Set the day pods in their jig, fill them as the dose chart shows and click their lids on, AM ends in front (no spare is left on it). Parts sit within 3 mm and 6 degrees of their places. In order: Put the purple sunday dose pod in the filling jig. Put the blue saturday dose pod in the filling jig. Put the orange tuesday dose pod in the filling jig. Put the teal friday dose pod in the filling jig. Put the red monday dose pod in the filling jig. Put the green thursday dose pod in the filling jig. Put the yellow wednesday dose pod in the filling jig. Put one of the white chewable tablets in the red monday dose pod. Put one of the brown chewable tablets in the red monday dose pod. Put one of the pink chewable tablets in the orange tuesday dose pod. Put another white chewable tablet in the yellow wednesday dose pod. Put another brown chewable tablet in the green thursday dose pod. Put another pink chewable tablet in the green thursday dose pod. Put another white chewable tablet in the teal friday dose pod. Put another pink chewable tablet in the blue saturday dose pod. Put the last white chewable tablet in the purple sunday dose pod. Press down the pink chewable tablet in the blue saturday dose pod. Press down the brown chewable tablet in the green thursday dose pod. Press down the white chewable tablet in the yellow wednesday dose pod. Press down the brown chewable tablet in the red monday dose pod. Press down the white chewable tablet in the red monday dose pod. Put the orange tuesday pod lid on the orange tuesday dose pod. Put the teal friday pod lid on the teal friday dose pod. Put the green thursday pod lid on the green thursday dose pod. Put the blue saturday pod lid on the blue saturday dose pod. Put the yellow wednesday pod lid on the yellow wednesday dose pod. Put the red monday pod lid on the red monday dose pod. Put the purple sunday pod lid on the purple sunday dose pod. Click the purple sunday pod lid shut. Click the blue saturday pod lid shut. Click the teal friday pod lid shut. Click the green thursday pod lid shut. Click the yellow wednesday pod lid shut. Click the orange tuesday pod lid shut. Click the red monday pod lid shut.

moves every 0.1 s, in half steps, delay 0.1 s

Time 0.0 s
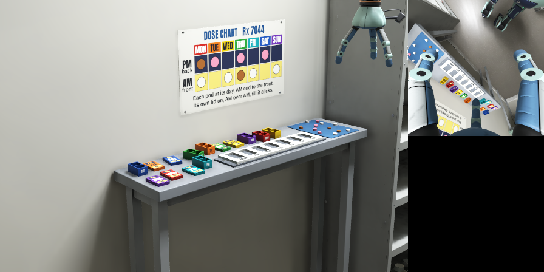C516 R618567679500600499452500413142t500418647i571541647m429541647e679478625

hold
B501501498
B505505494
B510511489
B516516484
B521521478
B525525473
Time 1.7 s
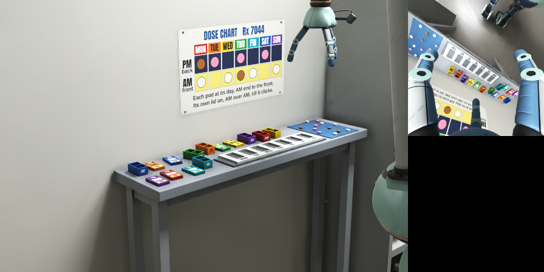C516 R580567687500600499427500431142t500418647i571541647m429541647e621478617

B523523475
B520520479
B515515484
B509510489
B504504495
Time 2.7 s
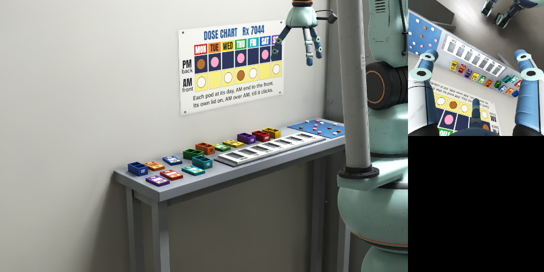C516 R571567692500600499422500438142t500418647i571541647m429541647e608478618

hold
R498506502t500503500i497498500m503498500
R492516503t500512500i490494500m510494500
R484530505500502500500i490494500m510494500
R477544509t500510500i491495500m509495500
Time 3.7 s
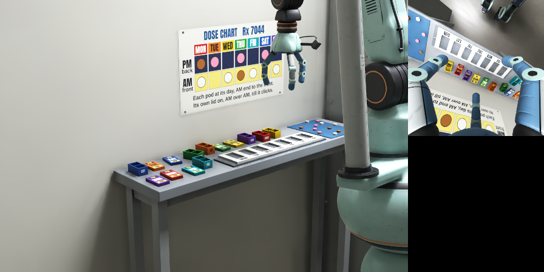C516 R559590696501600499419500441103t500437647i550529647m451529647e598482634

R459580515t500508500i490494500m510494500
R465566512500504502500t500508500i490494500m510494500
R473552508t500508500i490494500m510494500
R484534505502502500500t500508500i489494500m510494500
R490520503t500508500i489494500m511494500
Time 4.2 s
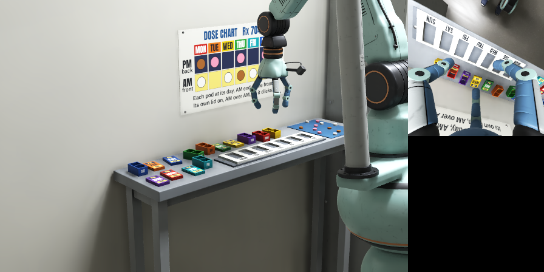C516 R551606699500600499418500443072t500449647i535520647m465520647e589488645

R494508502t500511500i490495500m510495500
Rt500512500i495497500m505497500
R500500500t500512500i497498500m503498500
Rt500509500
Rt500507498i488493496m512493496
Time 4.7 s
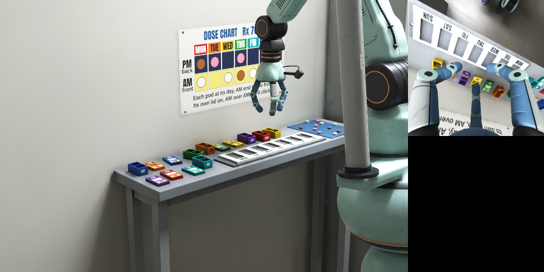C516 R550608699500600500418500443048t500466647i526515647m474515647e588488646

Rt500504500i499500500m501500500
Rt500509497i490494496m510494496
Rt500502501i505503502m495503502
R500500502i504502501m496502501
R495506508500494500500
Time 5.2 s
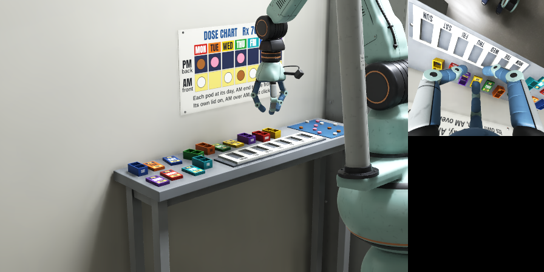C516 R550608699500600500418500443037t500472646i522513646m478513646e588488646

R489514513500486500500
R480524525500478500500
R472532534500470500500
R469536538500466500500
R469536540500466502500
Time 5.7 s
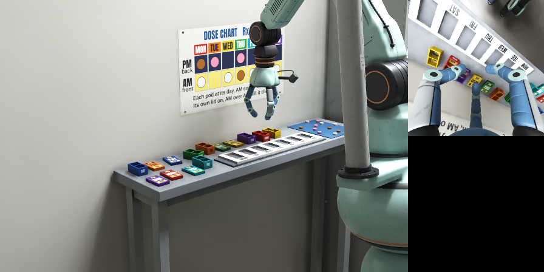C516 R545613705500600500430500429042t500471647i525514646m475514646e584493652

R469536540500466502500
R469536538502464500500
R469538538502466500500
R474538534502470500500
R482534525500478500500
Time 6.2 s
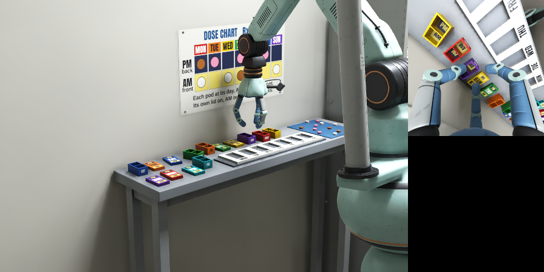C516 R536624717500600499458500409042t500471647i525514646m475514646e575505664

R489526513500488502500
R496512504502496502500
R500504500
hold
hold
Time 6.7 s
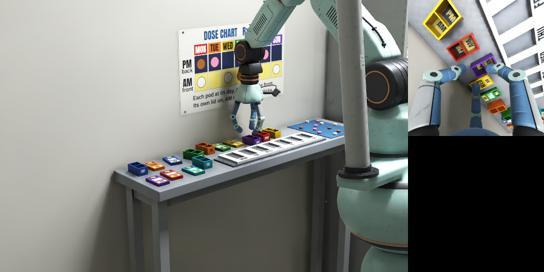C516 R535628718500600500464500407042t500471647i525514646m475514646e573508666

hold
R500490500500506500500t500499500i501501500m499501500
R500482498500516500500
R500486498502532502500
R500494496504548504500
R502498494504562504500
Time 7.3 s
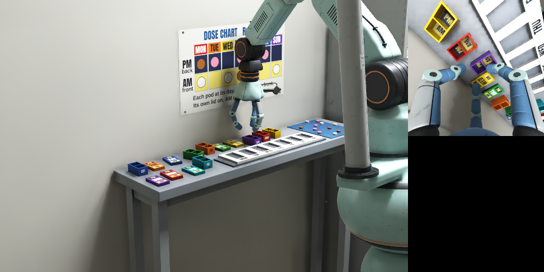C516 R535625718499600501448500415044t500470647i526515646m474515646e574505664

R503500492502572506500
R502500494502574506500
R502500494502570506500
R500502494502560506500
R500506496502548506500
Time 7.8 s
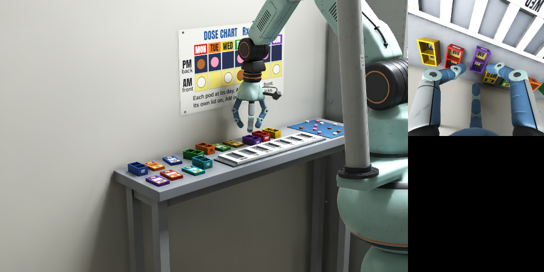C516 R536625717496600505407498464044t500470647i526515646m474515646e575503662

R500512498500532504500
R500514498500516502500
R500510500
hold
R500500500500500500500
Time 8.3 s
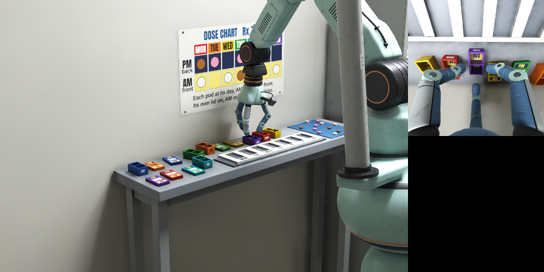C516 R536628716495600507401496483044t500470647i526515646m474515646e575504663

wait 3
R500506498498500500500
R502512498496500498500
R502522500
R500530500
R500526500
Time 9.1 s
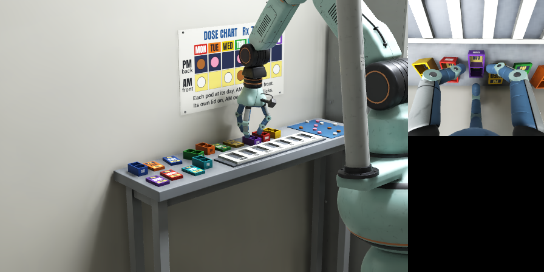C516 R536631716496600505401497483044t500470647i526515646m474515646e573507665

R500516500
hold
hold
R500500500t500505500i496497500m504497500
hold
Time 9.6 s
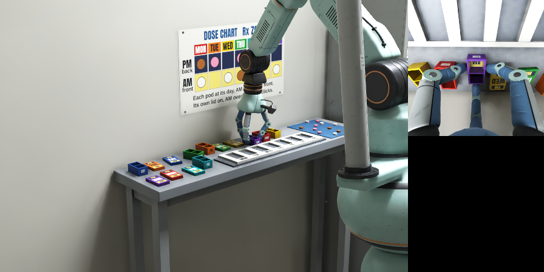C516 R536634716496600505401497483044t500470647i526515646m474515646e573508666

Rt500505500
Rt500505500i496498500m504498500
Rt500502499i498499499m501499499
Rt500505497i493496497m506496497
Rt500509496i488493495m511493495
Rt500511496i486491494m514492494
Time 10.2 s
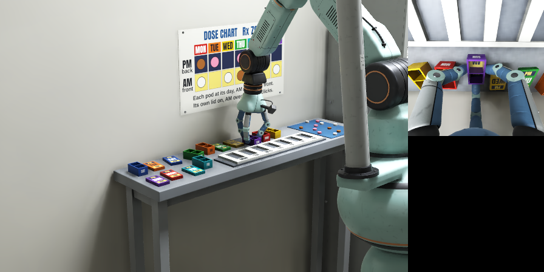C516 R536634716496600505401497483035t500475646i522513646m478512646e573508666

R500498500m512494495
R500486500
R502470500t500510496m510495496
R508456501i488490494
R516450503
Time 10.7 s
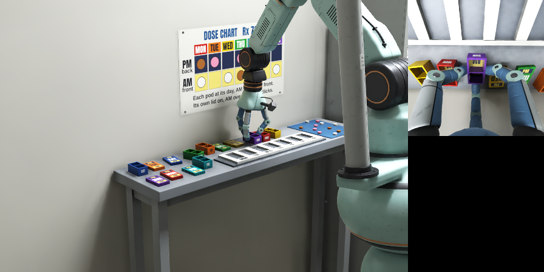C516 R536630716496600505401497483032t500476646i521513646m480511645e575504664

R538466509
R559486516
R581496521
R595500522
R605500525
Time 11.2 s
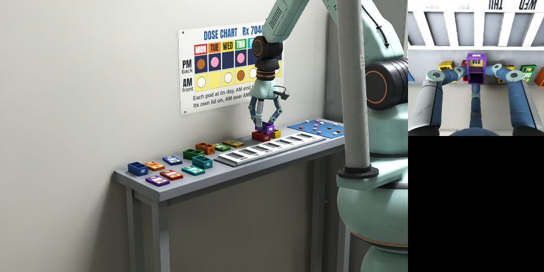C516 R551624719495600505401496483032t500476646i521513646m480511645e584499663

R605500525
R597500522
R585502520
R563510516i488489494m510496496
R537520511
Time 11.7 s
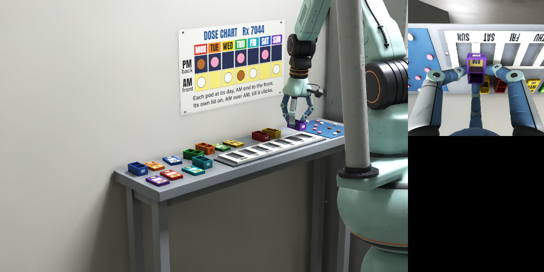C516 R577624725495600505401496483032t500476646i521513646m480511645e594498666

R518524503
R506520500
R500512500500502498500
hold
hold
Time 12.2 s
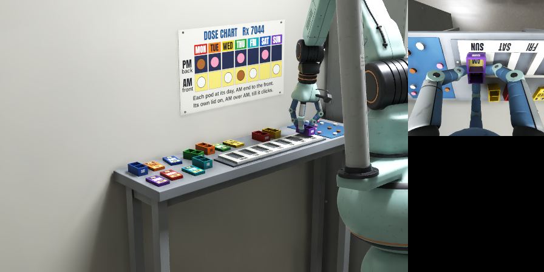C516 R580629726496600505401497484032t500476646i522512646m481511645e594500668

hold
Ri488489493m508495497
hold
hold
R498502502
R496504502
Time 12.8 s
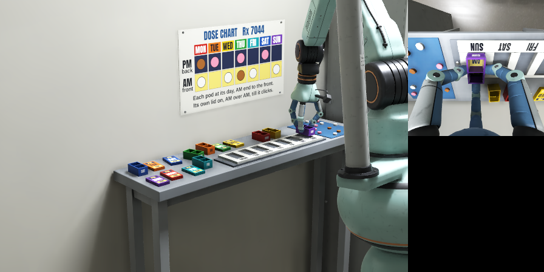C516 R580629726496600505401497484032t500476646i522512646m481511645e594500669

R496510502
R498514502
R500514500
R500510500
hold
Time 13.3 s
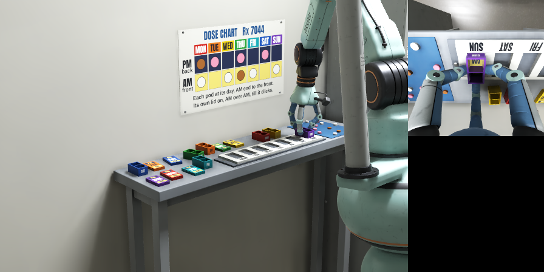C516 R579632726496600505401497484032t500476646i522512646m481511645e593502670

hold
hold
Rt500506498i494494497m504498499
Rt500501500i499500500m501500500
Rt500498500i502501500m498501500
Rt500497500i502501500m497501500
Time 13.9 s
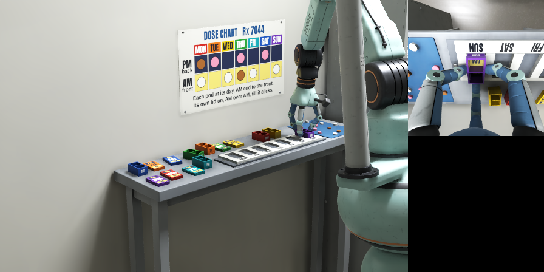C516 R579632726496600505401497484035t500474647i523513646m480512646e593502670

hold
hold
hold
Rt500499500m498501500
R500492500i500501500m498502500
R500478500t500499500i501501500
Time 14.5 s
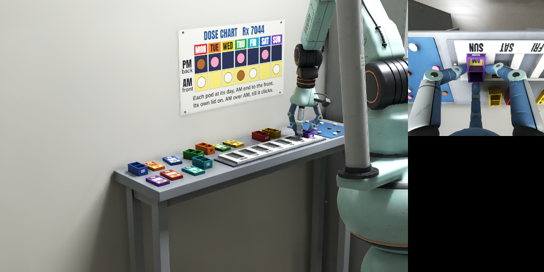C516 R579632726496600505401497484039t500472646i525514646m477513646e593502670

R494470496t500495500i504503500m494503500
R483466489500496500500
R464474476500492500500
R442488464500486498500m498501501
R425498455498482498500
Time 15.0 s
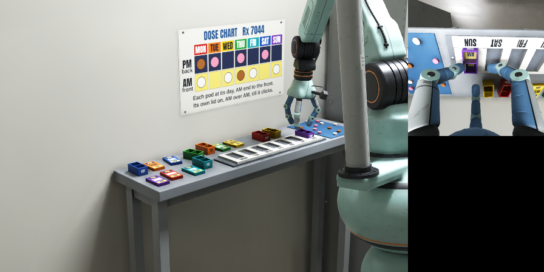C516 R574625722496600505402497480050t500467646i528516646m471516646e591497664

R415500448498482498500
R412500444500480500500
R408500440500478500500
R410500442498480500500
R408500442498480500500
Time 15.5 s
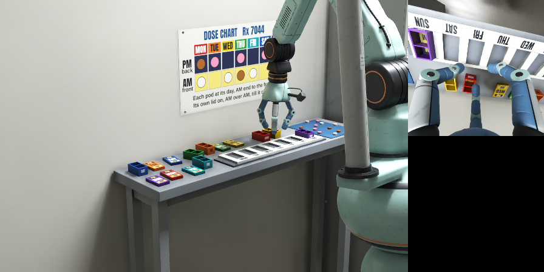C516 R550625708497600504408499462051t500467646i529517646m471516647e581497657

R410500444498480500500
R410500442498480500500
R410500442498480500500
R410500442500478500500
R410500442500478500500
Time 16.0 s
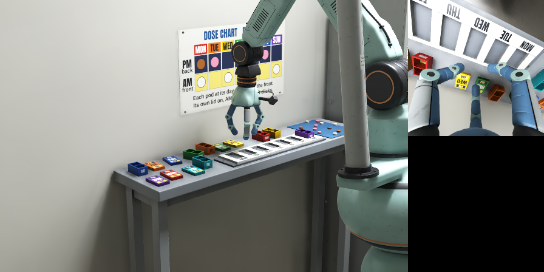C516 R525625693498600503416500445051t500467646i529517646m471516647e570499651

R412502442498480500500
R410502442498480500500
R408500442498480500500
R408500442498480500500
R410500442498478500500
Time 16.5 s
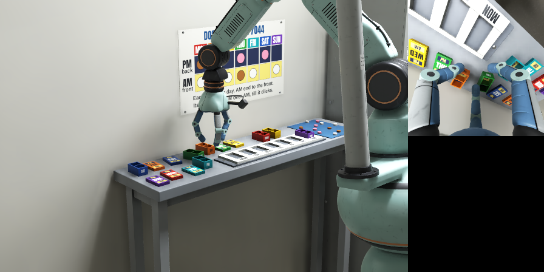C516 R501625677499600502428501430051t500467646i529517646m471516647e557505646

R410500442498478500500
R410500442500480500500
R410502442500480500500
R412502442498480500500
R412500444498480500500
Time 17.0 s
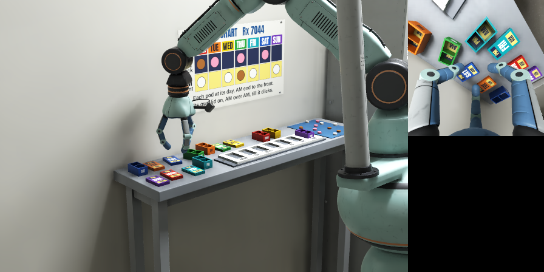C516 R476625662500600501444501417051t500467646i529517646m471516647e544516639

R414500444498480500500
R419502449498480502500
R435506458500484502500
R454508471500490502500
R471512482500494502500
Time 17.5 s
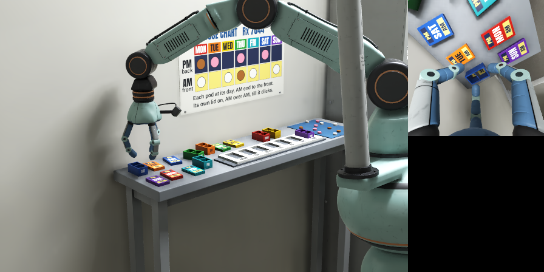C516 R455626648501600500459500409051t500467646i529517646m471516647e533530633

R488512493
R496508498
R500502500500500500500
R500500500
hold
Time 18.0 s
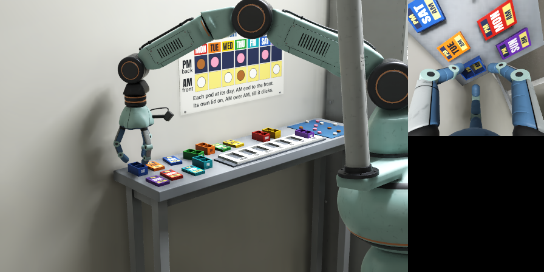C516 R452628647500600500460500408051t500467646i529517646m471516647e531532632

hold
R504506500500498500500
R506514502
R506522502500498500500
R502528500
R500524500
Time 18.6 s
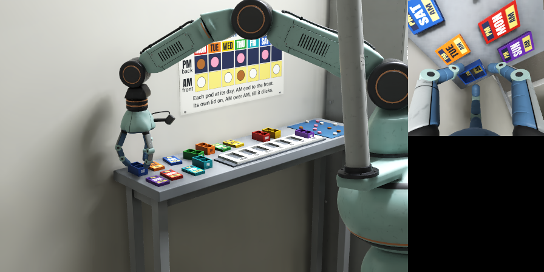C516 R453632647500600500462500408051t500467646i529517646m471516647e531534633

R500518500
R500510500
hold
hold
Rt500505500i496498500m505498500
hold
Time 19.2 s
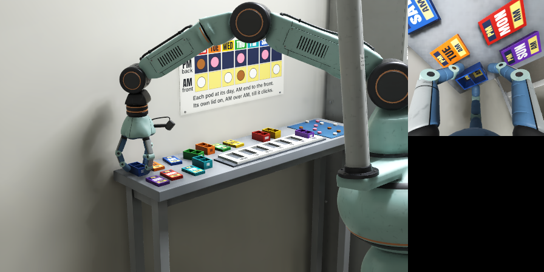C516 R453635647500600500462500408049t500467646i528516646m471516647e530535633

Rm505498500
Rt500505500i497498500m505497500
Rt500505500i497498500m505497500
Ri497498500
Rt500499500i497498500m501499499
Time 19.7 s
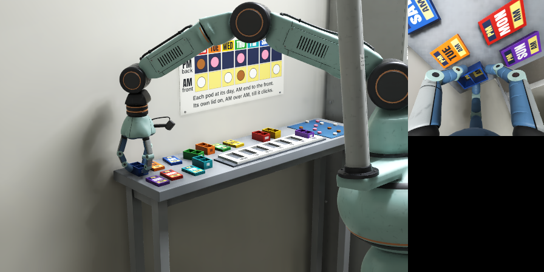C516 R453634647500600500462500408036t500474647i523513646m478514647e530535633

Rt500499500i497498500m500499499
Rt500502499i499500500m503498499
Rt500508498i495498498m508495497
Rt500512496i491495496m513492495
Rt500509497m511493496
R500498500i492495497
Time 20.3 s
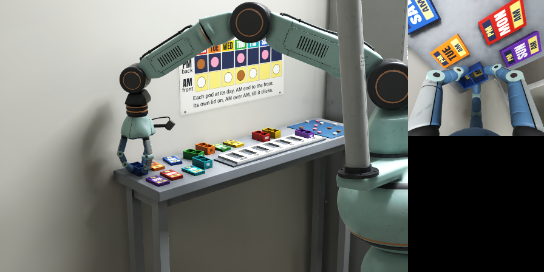C516 R453635647500600500462500408033t500475646i521512646m479513647e530535633

R500486500m510492496
R502470500
R506456502
R514450507
R531464518
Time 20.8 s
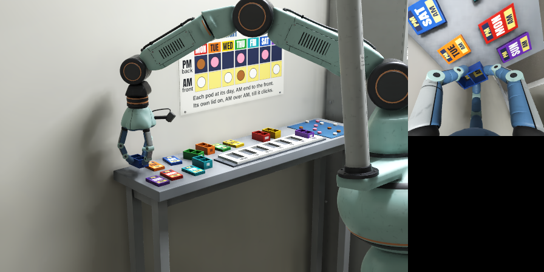C516 R455626648500600500462500408033t500475646i521512646m479513647e533529633

R550484529
R569496541
R583498548500498500500
R591498552
R593498554t500509497m510491495
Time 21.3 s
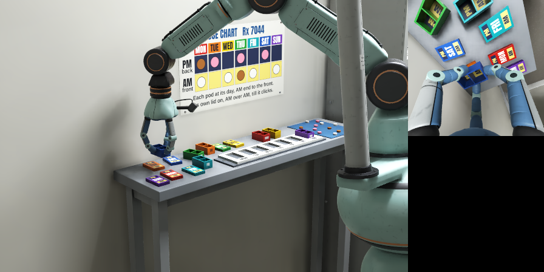C516 R474624658499600500462500407033t500475646i521512646m479513647e544515638

R593500554t500508497m509491496
R593500554t500509497i491495496m510490495
R595500554500498498500t500510496i490494495m512490494
R593500552t500509496i492495496m511491494
R593500552t500511496i491494496m512490494
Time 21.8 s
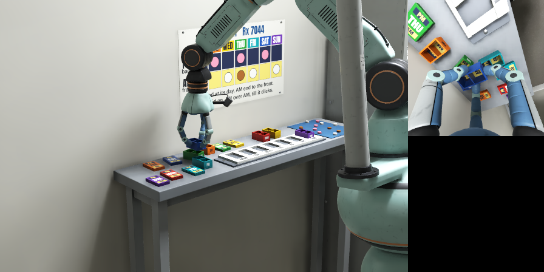C516 R499624673499600500463500407033t500475647i520512645m479512647e558504645

R591500554t500512495i490494495m514490493
R591500554t500511496i491495496m512491494
R591498552t500510496i493495497m510491495
R595498552t500508497i494496498m509492496
R595500552500498498500t500510496i493495497m511491495
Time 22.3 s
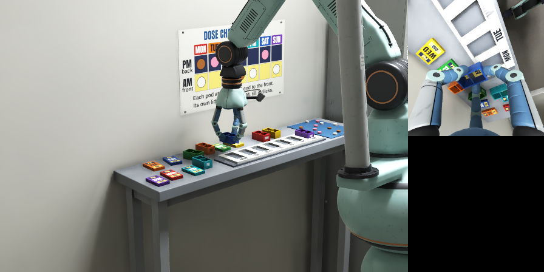C516 R525624687499600500463499407033t500475646i520512646m479512647e571498650

R593500554i493496497m510492495
R593500554i492495497m510491495
R593500554t500511496i491494496m512490494
R595500554t500512495i489493495m513489493
R595500552
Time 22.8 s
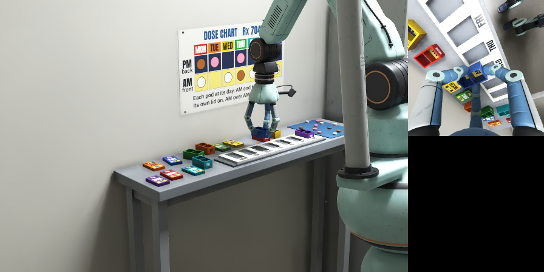C516 R550624701499600499464499407033t500475646i520511646m479512647e582495655

R591500550500498498500
R583500548
R571502543
R552512532502500498500
R535522518t500510497i492495497m511490495
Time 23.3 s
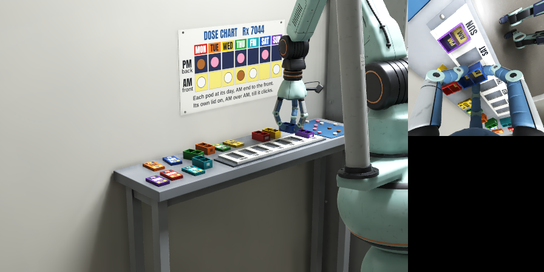C516 R571625713499600499465499406032t500475646i520511646m479512647e590496661

R518524507t500509497i493496497m509491495
R506518504i494496498m509491496
R500510500m509492496
hold
hold
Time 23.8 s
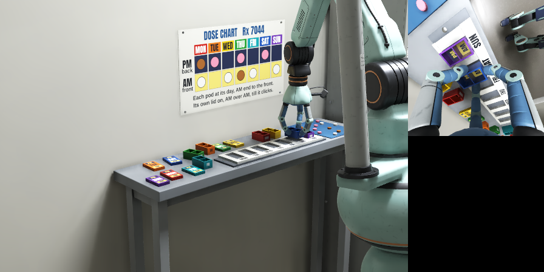C516 R573629714500600500465500406033t500475647i520512646m479512647e590498664

hold
hold
R498504502500498500500
R498506502
R500510502500498500500
R500514502
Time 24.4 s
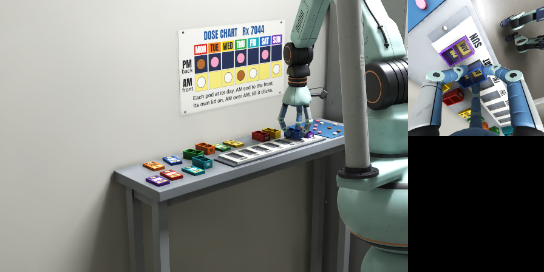C516 R573630714500600500466500406033t500475647i520512646m479512647e590498664

R500514500
R500510498
hold
R500502500
hold
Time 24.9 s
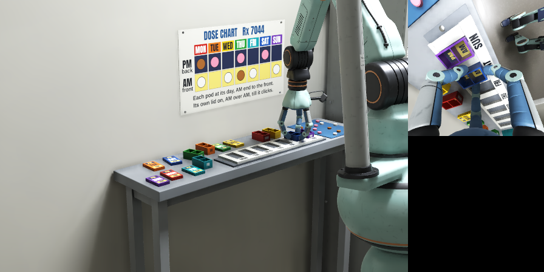C516 R573633714500600500466500406033t500475647i520512646m479512647e589500666

hold
Rt500507497i496497498m507494497
Rt500502499i499499499m502498499
Rt500499500i501501500m499501500
Rt500497500i503502500m497501500
Rt500497500i503502500m497501500
hold
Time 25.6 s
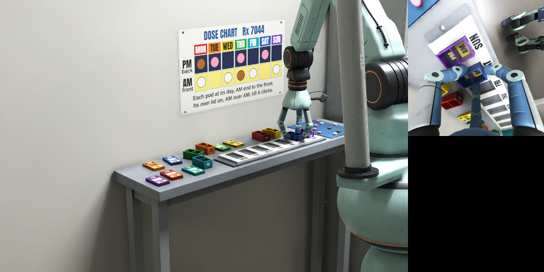C516 R573633714500600500466500406039t500472647i523513646m476514647e589500666

Rm498501500
hold
R500498500i501501501
R500486500
R498474500t500496500i505503501m497502500
R488468495
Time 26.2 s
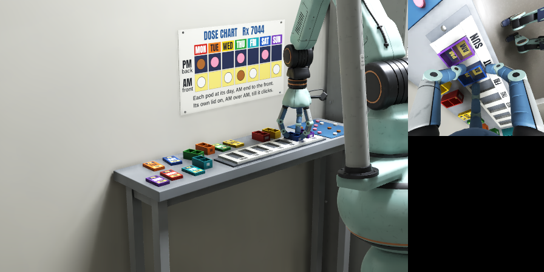C516 R573630714500600500466500406043t500470647i525515647m474515647e590498664

R472470492t500496500
R451480485
R431494479
R416500474500498500500
R404502472
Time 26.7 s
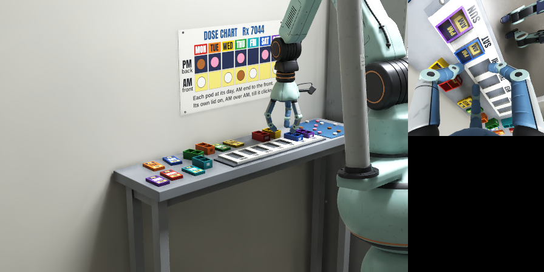C516 R558625710501600500467500406051t500466647i529517647m471516647e584497660

R400502469500498502500
R402500471
R402498469498498502500
R402500469
R402500469500498502500
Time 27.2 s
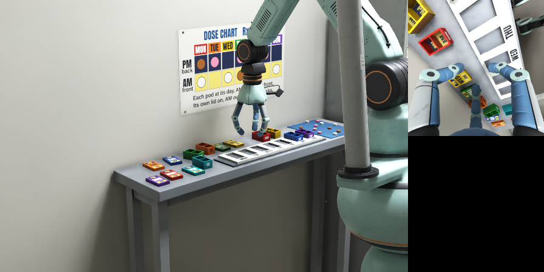C516 R531625702500600500468500405051t500466647i529517647m471516647e572501657

R402502469
R402500469
R410500472500498500500
R423504477
R439508482
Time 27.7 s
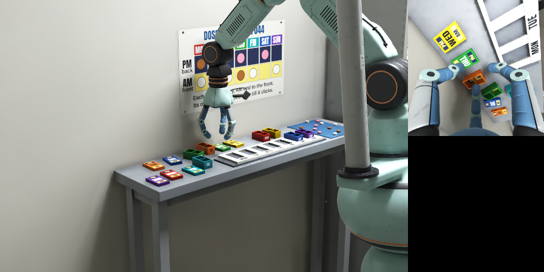C516 R506626695501600500470501405051t500466647i529517647m471516647e560508655

R463510489
R480512495
R492508497500500502500
hold
R500502500
